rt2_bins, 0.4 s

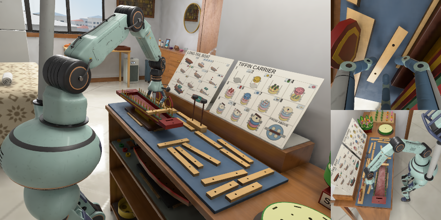R 494 291 49, 0 0 -100, -99 15 0, 48, tips 0 -32 146, 27 16 146, -27 16 146. Base. Camera -144 -860 501, 49 80 -34, 86 -50 7

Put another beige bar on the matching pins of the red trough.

0 128 128 113 128 128 129 169 128 128 128 128 128 128 128 128 128 128 128 128
